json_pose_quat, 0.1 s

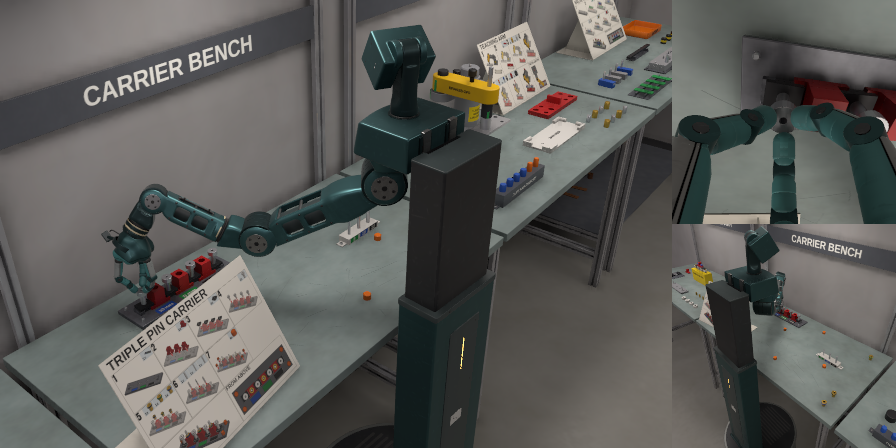R 515 426 88, 0 -1 -100, -31 -95 1, 14, tips 0 -16 152, 13 8 152, -13 8 152. Base. Camera -883 1165 1174, 59 -62 -52, -73 -69 -1
{"arm": {"position": [0.515, 0.426, 0.088], "rotation": [0.004, 0.988, -0.155, -0.002], "gripper": 0.014, "thumb": [0.000, -0.016, 0.152], "index": [0.013, 0.008, 0.152], "middle": [-0.013, 0.008, 0.152]}, "base": [0.000, 0.000, 0.000]}

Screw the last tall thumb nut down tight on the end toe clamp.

{"arm": {"position": [0.517, 0.427, 0.090], "rotation": [0.000, 0.998, 0.058, 0.000], "thumb": [0.000, -0.016, 0.153]}}
